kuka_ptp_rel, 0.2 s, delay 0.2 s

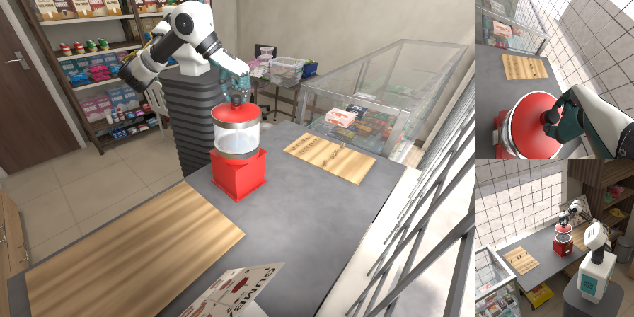R joints 31 69 102 81 -87 -9, 463 -472 339, 2 -2 -100, 92 40 1, 19, tips 17 22 124, 15 68 126, 7 45 70, -10 42 62, -22 41 56. Torso joints 432. Base. Camera 744 -1013 584, -37 70 -61, 89 45 -3

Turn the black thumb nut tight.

PTP_REL {A1 -0.02, A2 0.02, A3 -0.04, A4 0.04, A5 0.01, A6 -0.05}
GRIP(11.3)
SET_thumb({thumb_x -10.1, thumb_y 7.6, thumb_z 0.0})
SET_index({index_x 10.3, index_y -6.0, index_z 0.2})
